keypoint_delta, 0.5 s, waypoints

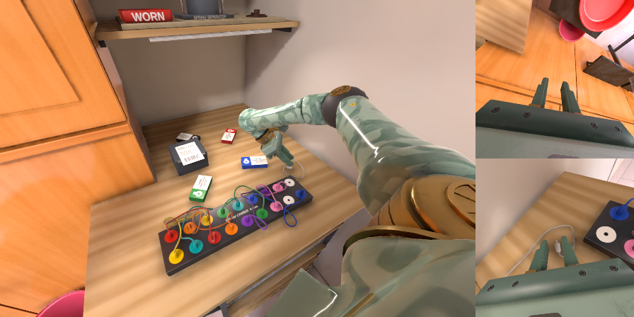R 196 451 507, 72 66 -20, -27 1 -96, 26. L -455 173 21, -33 87 37, -74 0 -67, 26. Base. Head -42 41. Camera 495, 0 66 75, 100 0 0

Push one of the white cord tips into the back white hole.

R449500501499500515506500513 L500500500500500500500500500 B500500463
